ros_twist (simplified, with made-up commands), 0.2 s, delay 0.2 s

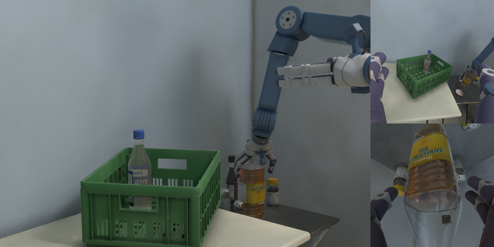R 378 -579 172, -2 -52 -86, 100 -3 -1, 101, tips 0 -60 146, 12 59 147, -12 58 147. L 545 254 603, 43 -90 -6, -89 -43 14, 126, tips 0 75 145, 12 -74 147, -12 -74 147. Camera 1018 1355 716, -20 -96 -18, -98 20 -1

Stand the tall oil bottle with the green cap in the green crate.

right_twist: {linear: {x: 0.003, y: -0.012, z: -0.018}, angular: {x: 0.00, y: 0.00, z: 0.00}}
right_gripper: {position: 0.092}
right_thumb: {thumb_x: 0.000, thumb_y: 0.012, thumb_z: -0.002}
right_index: {index_x: 0.000, index_y: -0.010, index_z: -0.002}
right_middle: {middle_x: 0.000, middle_y: 0.000, middle_z: 0.000}
left_twist: {linear: {x: 0.000, y: 0.000, z: 0.000}, angular: {x: 0.00, y: 0.00, z: 0.00}}
left_gripper: {position: 0.126}
left_thumb: {thumb_x: 0.000, thumb_y: 0.000, thumb_z: 0.000}
left_index: {index_x: 0.000, index_y: 0.000, index_z: 0.000}
left_middle: {middle_x: 0.000, middle_y: 0.000, middle_z: 0.000}
